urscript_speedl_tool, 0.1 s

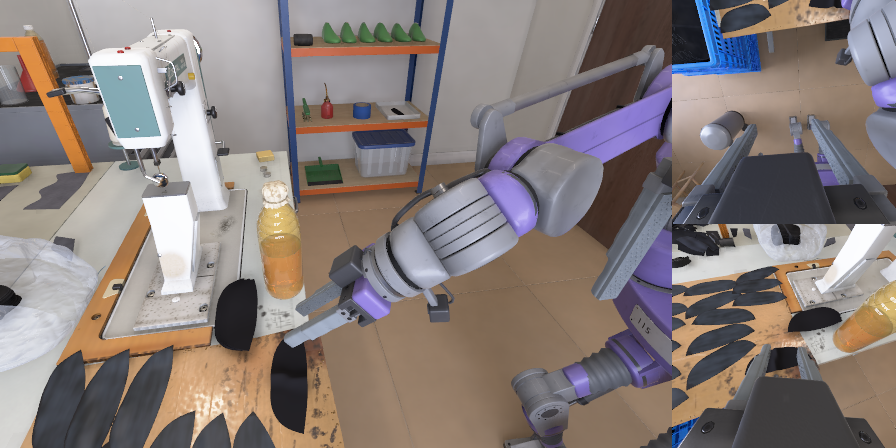R -43 357 295, -68 72 13, 20 0 98, 39. L 232 202 161, 0 100 0, -17 0 99, 80. Camera 1237, 0 57 82, 100 -1 0

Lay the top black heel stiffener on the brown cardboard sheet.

halt
